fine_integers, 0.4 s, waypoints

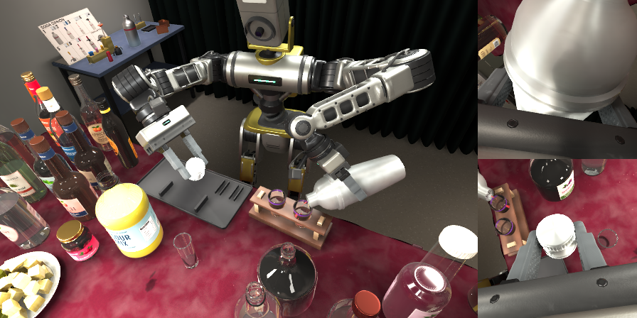R 603 -8 271, 24 63 -74, 94 -35 0, 38. L 443 320 132, 8 68 -73, -80 -40 -45, 85. Base. Camera 965 272 694, -66 -31 -68, -35 93 -9
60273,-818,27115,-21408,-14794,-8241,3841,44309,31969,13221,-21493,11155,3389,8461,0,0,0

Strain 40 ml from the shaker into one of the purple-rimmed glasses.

60199,-829,27095,-21405,-14794,-8247,2856,44310,31939,13535,-21307,11122,3614,7457,-10,-46,-6
